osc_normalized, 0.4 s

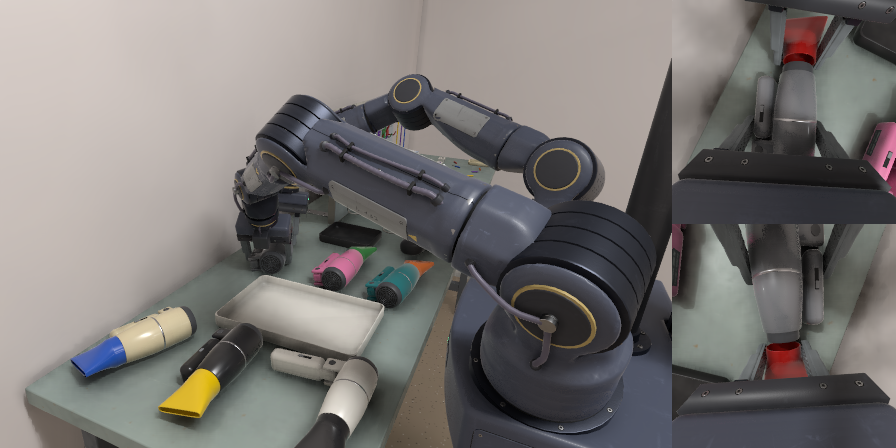R 647 -250 23, -1 18 -98, 93 36 5, 48. L 622 -150 24, 15 -40 -91, -93 -36 0, 82. Base. Camera 120 627 479, 37 -85 -38, -91 -41 4

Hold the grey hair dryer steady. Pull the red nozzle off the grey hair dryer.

[0.002, -0.010, 0.016, 0.000, 0.000, 0.000, 0.30, 0.000, 0.000, 0.000, 0.000, 0.000, 0.000, -0.31, 0.000, 0.000, 0.000]
